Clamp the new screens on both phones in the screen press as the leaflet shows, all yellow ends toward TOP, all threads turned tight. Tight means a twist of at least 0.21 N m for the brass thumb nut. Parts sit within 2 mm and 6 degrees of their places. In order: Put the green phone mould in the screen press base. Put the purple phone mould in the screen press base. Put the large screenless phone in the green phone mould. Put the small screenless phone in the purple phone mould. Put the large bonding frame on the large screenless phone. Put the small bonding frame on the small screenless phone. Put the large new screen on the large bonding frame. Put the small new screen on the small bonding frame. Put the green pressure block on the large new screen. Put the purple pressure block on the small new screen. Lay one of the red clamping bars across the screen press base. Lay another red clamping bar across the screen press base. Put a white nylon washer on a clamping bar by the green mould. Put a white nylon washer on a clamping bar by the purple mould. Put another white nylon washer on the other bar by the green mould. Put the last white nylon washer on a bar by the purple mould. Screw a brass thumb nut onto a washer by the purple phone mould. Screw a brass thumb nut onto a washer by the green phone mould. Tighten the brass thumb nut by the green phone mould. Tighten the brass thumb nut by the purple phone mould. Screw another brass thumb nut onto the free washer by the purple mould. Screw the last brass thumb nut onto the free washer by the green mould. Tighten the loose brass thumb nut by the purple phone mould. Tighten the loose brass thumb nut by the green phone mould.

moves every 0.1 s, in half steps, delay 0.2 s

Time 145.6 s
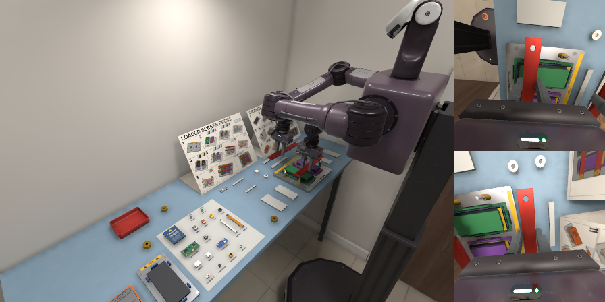C530 R572668535499600500433500574028e636562546 L598668498499600500429500570028e544571457

hold
hold
hold
hold
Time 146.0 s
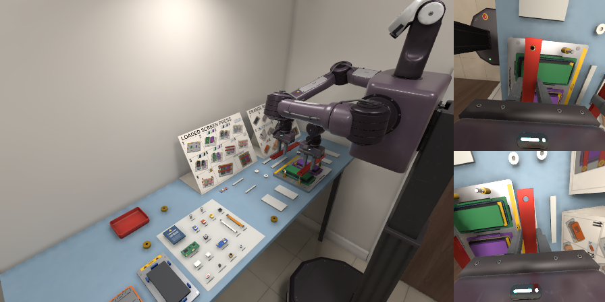C530 R572668535500600500433500574028e637563546 L598668499500600500429500570028e545571457

hold
hold
hold
hold
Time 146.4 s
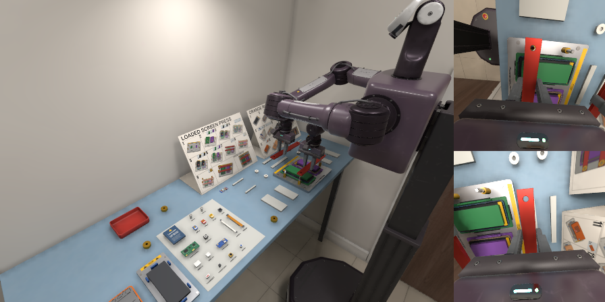C530 R573668535499600500433500574028e638562547 L599668499500600500429500570028e545571458

hold
hold
hold
hold
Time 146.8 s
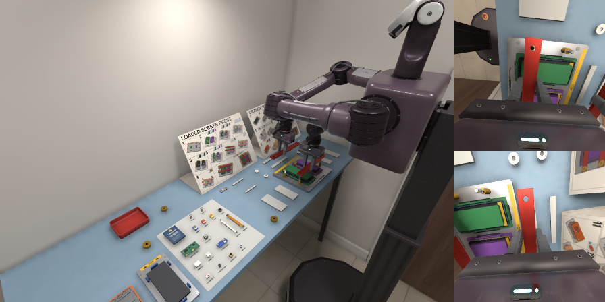C530 R573668535500600500433500574028e638562547 L599668499500600500429500570028e545571458

hold
L500502498
L500506498
L500510496
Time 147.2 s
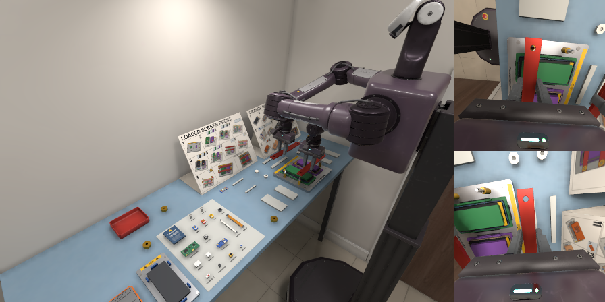C530 R573668535500600500433500574028e638562547 L599668499500600500429500570028e545571458

L500510496
L500508498
L500508498
hold
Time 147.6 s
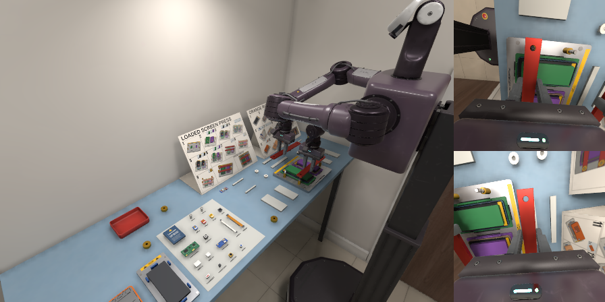C530 R573668535500600500433500574028e638562547 L599670499500600500429500570028e546573458

hold
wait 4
L498500498
L498504498
L500506498
